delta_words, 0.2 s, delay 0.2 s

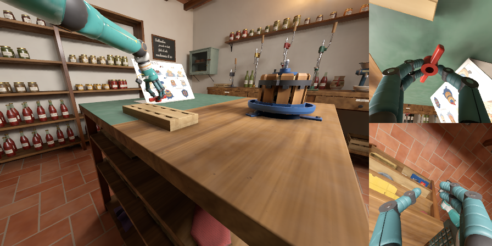R 458 2 56, 0 100 -1, -16 -1 -99, 37, tips 0 -28 146, 12 26 146, -12 26 147. L -145 80 733, 24 92 31, -82 2 57, 23, tips 0 20 144, 12 -20 146, -12 -19 146. Base. Head 46 17. Camera 135, 0 30 96, 100 0 0

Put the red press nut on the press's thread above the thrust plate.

R near 1 close 1t500500500i500500500m500500500 L right 66 up 57 near 80 cw 10 close 15t500476489i500518494m500519493 B500500500 E500500
